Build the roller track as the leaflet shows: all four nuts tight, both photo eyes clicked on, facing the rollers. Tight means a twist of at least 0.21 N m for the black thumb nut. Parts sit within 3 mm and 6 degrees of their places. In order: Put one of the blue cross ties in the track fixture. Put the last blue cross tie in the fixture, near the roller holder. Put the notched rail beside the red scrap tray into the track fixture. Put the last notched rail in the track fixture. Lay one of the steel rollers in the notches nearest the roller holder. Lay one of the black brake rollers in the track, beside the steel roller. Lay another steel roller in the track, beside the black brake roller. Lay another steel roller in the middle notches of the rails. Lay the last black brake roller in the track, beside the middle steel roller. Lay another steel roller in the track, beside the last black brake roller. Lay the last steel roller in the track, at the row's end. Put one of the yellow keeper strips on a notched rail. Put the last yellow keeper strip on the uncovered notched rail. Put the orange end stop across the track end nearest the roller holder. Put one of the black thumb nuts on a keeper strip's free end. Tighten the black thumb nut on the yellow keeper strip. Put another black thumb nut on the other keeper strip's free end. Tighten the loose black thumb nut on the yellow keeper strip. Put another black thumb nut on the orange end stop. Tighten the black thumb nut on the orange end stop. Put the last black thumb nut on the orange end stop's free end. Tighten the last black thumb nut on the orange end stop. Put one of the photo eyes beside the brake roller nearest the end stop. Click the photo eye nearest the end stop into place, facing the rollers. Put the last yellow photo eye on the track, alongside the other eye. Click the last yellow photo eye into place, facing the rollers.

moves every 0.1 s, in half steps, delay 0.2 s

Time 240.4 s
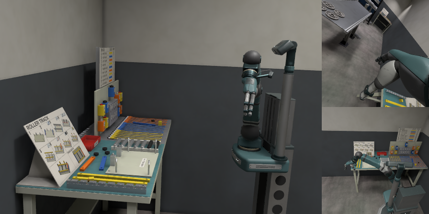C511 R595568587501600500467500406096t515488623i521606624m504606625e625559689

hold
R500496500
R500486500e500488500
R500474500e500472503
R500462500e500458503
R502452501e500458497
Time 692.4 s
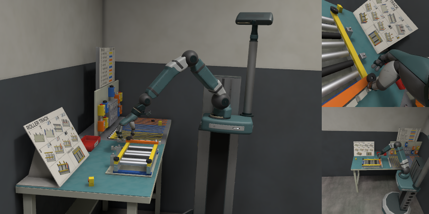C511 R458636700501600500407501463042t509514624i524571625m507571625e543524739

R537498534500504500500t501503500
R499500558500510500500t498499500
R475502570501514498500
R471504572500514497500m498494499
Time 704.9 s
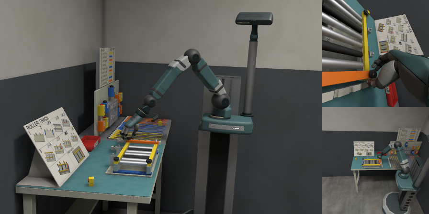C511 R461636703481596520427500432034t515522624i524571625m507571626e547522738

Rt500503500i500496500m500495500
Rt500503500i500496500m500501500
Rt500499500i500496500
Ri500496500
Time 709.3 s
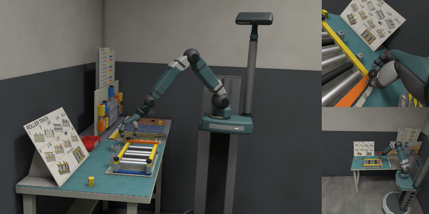C511 R460636704498599488402496479036t515521624i524572625m506572625e546522741

R502500494524468509500
R504502495522468510500
R504502495521470509500
R502500497522470507500
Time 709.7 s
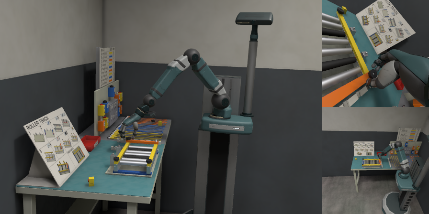C511 R461636703493600504410496457036t515521624i524572625m506572625e546522740

R502500497522470507500
R502500497518476507500
R502500497511484506500
hold
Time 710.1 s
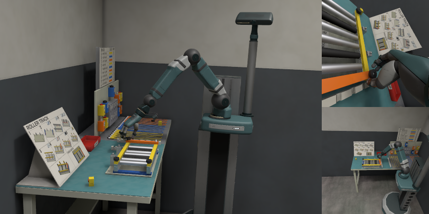C511 R461636703485597517422499438036t515521624i524572625m506572625e546522739

hold
hold
R500500500501500498500t500504500i500496500m501495500
hold
R500502500500500500500t500504500i500496500m500495500
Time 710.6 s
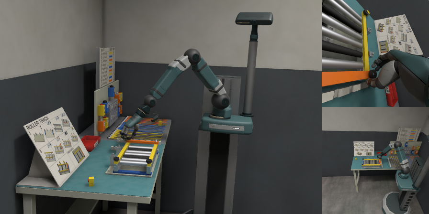C511 R461636703481596520426500432036t515521624i524572625m506572625e547522739

Rt500504500i500496500m500495500
R502500501m500495500
Rt500499500i500496500m500495500
Ri500496500m500500499
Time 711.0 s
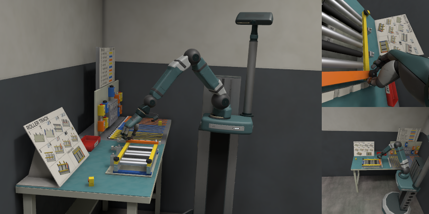C511 R461636703481596520427500432026t515526624i524567625m506566625e547522738

Ri500496500m500500499
Ri500501500m500498499
Rt501514497i499495498m499492497
R500500500498502499500t503528491i498488496m499485494
R500500500494508498500t505539483i497481493m499479491
R499498502488516496500t505538482m499480490
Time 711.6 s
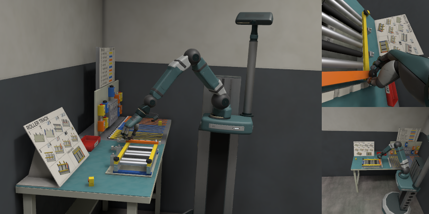C511 R461636703481596520427500432023t515527624i524564625m506564625e547522739

R499498502484524495500t506539482i497482493m498479490
R498498503481528492500
R496498505479530491500
R495496506476532491500
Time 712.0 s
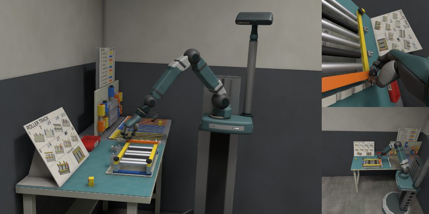C511 R461636703486598515420498440018t512529623i524561624m505563625e546522739

R495496506476534491500
R495498506476534491500t512538482i496483493
R496498505478532493500
R495498506478532493500
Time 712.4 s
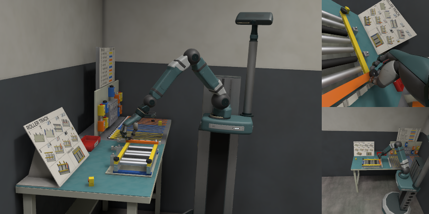C511 R461636703494600502409496459015t509530623i525561625m499560624e546522740

R495498506478532493500i496481492
R495498506478532493500
R495498506478532493500
R498498506479528494500
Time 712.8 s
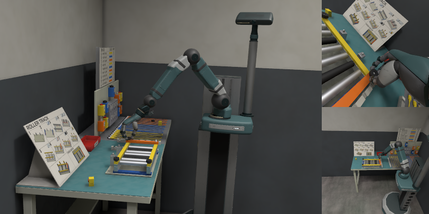C511 R461636703499599487402496481014t510531623i525560625m499560624e546522741

R498500506484522495500
R498500503490514497500t513537482i495482491m506481490
R498500503
hold
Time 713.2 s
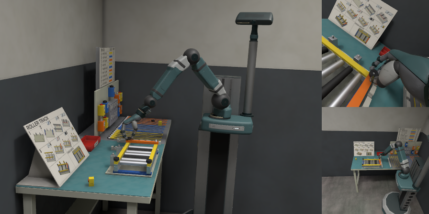C511 R461636703500596474400500499014t509531623i526559625m500560624e546522741

hold
Rt508520493i497491496m504488495
Rt499500500i499500500m500499500
Rt500498500i500502500m499502500
Rt501497500i500504500m498504500
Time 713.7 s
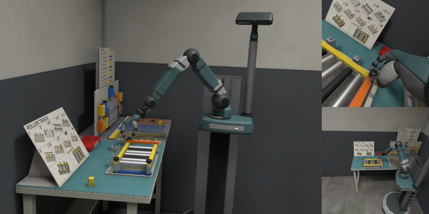C511 R460636703500596472400500501014t508530623i526559624m500559623e546522741

Rt503492500i501511500m499511501
Rt506492500i501512500m503513501
Rt505495501i498509501m506509502
Rt504499501i497503501m505502501
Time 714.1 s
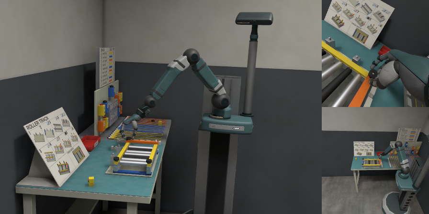C511 R460636704500596472400500502029t510523623i527567625m498567624e546522741

Rt502501501m504499501
hold
hold
Rm501500500
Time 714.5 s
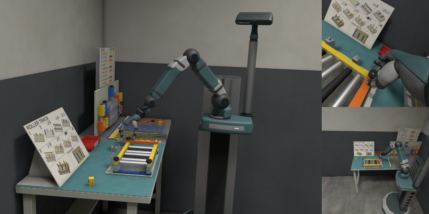C511 R460636704500596472400500502037t514521624i524572626m505572626e546522741

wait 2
R500494500t500499500i500501500m500501500
R500486500
R500476500
R500466500
